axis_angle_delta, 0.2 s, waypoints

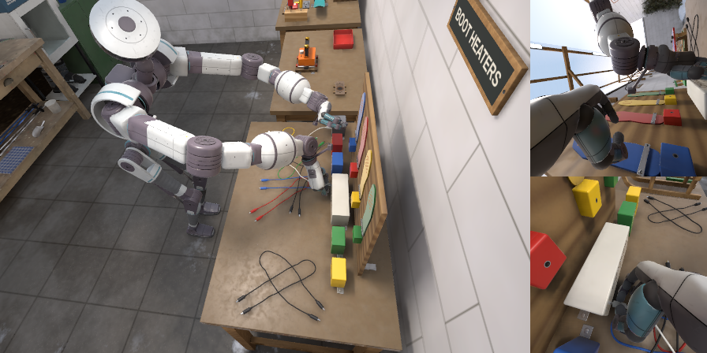R 915 -222 27, 40 35 -85, -5 -91 -41, 0, tips 23 46 133, 29 71 136, 9 55 79. L 976 -83 257, 81 -59 -7, 45 68 -57, 10, tips 24 -36 133, 26 -80 135, 8 -54 93. Base. Camera 864 -1038 1127, -17 60 -78, 98 14 -11

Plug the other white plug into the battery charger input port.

right position: 0.7 0.1 0.0; rotation: -0.16 -0.08 0.98 0.1; thumb: 0.6 2.6 -1.6; index: 0.4 -2.6 -2.0; middle: 0.0 0.0 0.0
left position: 0.0 0.0 0.0; gripper: 1.0; thumb: 0.0 0.0 0.0; index: 0.0 0.0 0.0; middle: 0.0 0.0 0.0
base: 0.0 0.0 0.0
